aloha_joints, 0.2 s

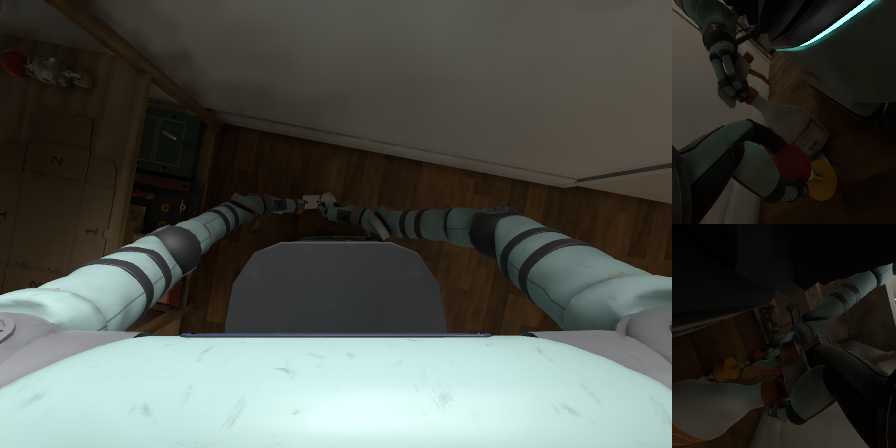R joints 47 19 -96 54 -108 -29 134, 329 21 231, 39 30 -87, -5 95 30, 25, tips 6 19 104, 13 57 105, 3 55 105. L joints 38 18 -55 26 -49 39 19, 334 148 157, 8 -9 -99, -12 99 -10, 44, tips 13 -11 104, 18 -68 105, 4 -68 105. Torso joints 23. Base. Head 0 62. Camera 285 1 1035, -1 0 -100, 0 -100 0
[0.655, 0.307, -0.952, 0.459, -0.857, 0.676, 0.337, 0.54, 0.013, -0.011, 0.104, 0.018, -0.068, 0.105, 0.004, -0.068, 0.105, 0.825, 0.324, -1.681, 0.942, -1.890, -0.514, 2.331, 0.30, 0.006, 0.019, 0.104, 0.013, 0.057, 0.105, 0.003, 0.055, 0.105, 0.023, 0.000, 0.000, 0.000, 0.000, 1.082]

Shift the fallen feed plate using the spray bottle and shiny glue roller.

[0.649, 0.320, -0.961, 0.491, -0.854, 0.661, 0.355, 0.35, 0.015, -0.049, 0.092, 0.017, -0.044, 0.100, 0.005, -0.053, 0.101, 0.835, 0.326, -1.707, 0.933, -1.908, -0.558, 2.396, 0.11, 0.011, 0.052, 0.092, 0.017, 0.033, 0.095, 0.003, 0.047, 0.102, 0.023, 0.000, 0.000, 0.000, -0.001, 1.081]
